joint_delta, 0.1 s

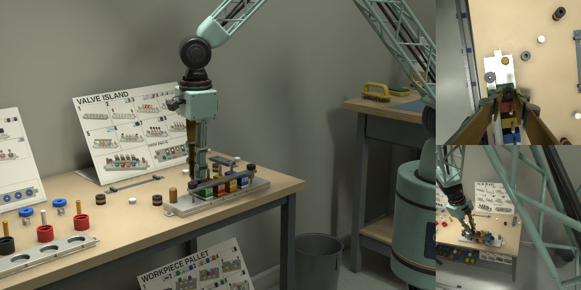R joints 69 33 100 0 46 -18, 302 -720 97, 0 -1 -100, -78 -63 0, 28. Torso joints 21. Base. Camera 1758 -305 621, -93 -23 -28, -23 97 -2

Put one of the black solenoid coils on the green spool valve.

R500500501500498500517
